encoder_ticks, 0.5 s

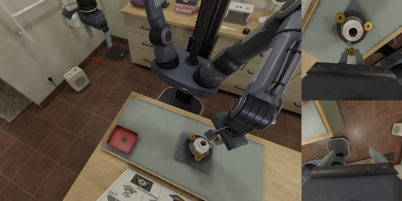R joints 8 1 6 85 -20 92 -3, 381 -336 280, 0 0 -100, 0 -100 0, 110. L joints -5 19 -12 93 -17 68 -40, 456 302 136, -1 0 -100, -64 -77 0, 22. Torso joints 474. Base. Camera 722 190 662, -43 -32 -84, -57 82 -2
2137,2064,2111,3019,1818,3098,2011,110,1988,2259,1906,3106,1851,2819,1596,22,474,0,0,2048

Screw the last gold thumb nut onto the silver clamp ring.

2137,2063,2111,3020,1819,3098,2011,110,2009,2293,1925,3074,1853,2812,1493,16,474,0,0,2048
